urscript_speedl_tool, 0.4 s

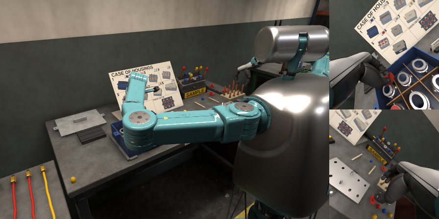R 459 431 1154, 0 100 -1, -56 1 83, 45, tips 15 16 124, 21 77 126, 4 76 125. L -151 467 841, 1 100 0, 56 0 -83, 5, tips 15 -35 124, 21 -55 126, 4 -55 125. Base. Camera 1463, 0 47 88, 100 0 0

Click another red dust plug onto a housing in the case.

speedl(in_tool([0.000, 0.000, 0.000, 0.00, 0.00, 0.00]), a=5) # right
rq_move(136) # right
set_thumb([0.000, 0.000, 0.000]) # right
set_index([0.000, 0.000, 0.000]) # right
set_middle([0.000, 0.000, 0.000]) # right
speedl(in_tool([-0.109, -0.009, 0.052, 0.01, 0.00, 0.00]), a=5) # left
rq_move(255) # left
set_thumb([0.000, 0.000, 0.000]) # left
set_index([0.000, 0.000, 0.000]) # left
set_middle([0.000, 0.000, 0.000]) # left
set_base([0.000, 0.000, 0.000])
